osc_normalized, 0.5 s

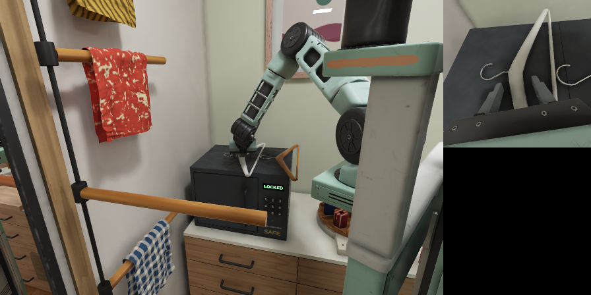R 791 -299 19, 52 -48 -71, -68 -73 0, 60. Camera 66 432 388, 73 -61 -30, -65 -76 -4

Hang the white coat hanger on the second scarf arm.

[0.002, -0.003, -0.007, 0.000, 0.000, 0.000, 0.04]
